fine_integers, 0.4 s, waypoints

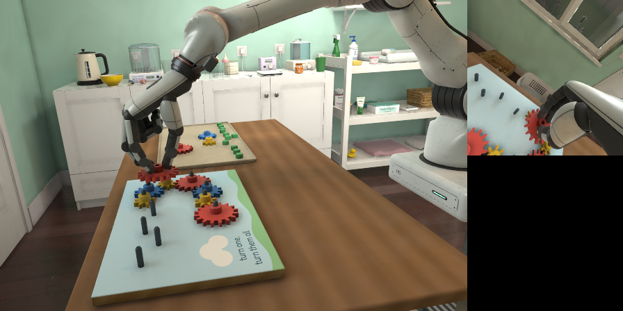R 842 55 106, -1 -1 -100, 100 2 -1, 14, tips 20 48 176, 34 82 178, 9 84 178, -14 61 80, -31 59 72. Base. Camera 797 786 348, -15 -94 -31, -98 18 -5
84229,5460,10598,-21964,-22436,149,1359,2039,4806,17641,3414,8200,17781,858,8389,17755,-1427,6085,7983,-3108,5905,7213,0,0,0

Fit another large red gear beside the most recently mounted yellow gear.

85528,12344,9969,-21519,-22869,9,37,2317,6259,17238,3215,7482,17612,803,7729,17552,-1447,6123,7956,-3033,5863,7261,4,8,2
